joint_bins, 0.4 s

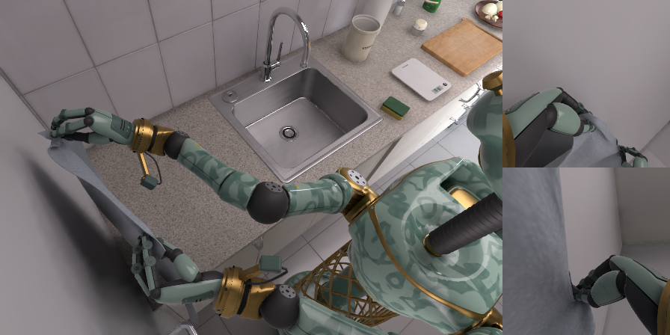R joints 120 5 -77 80 10 61 58, 502 -517 1437, 86 -50 -10, 9 -5 99, 0, tips 12 32 105, 18 39 104, 3 39 105. L joints 127 -19 68 48 6 14 41, 469 -258 1455, 4 -99 15, -99 -6 -9, 0, tips 10 -36 104, 18 -37 104, 4 -42 106. Torso joints 831. Camera 453 -81 1867, -35 -39 -85, -80 60 5

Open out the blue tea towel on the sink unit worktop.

128 128 128 128 127 128 128 0 128 128 128 128 128 128 128 128 128 129 131 129 135 127 132 128 0 128 128 128 128 128 128 128 128 128 128
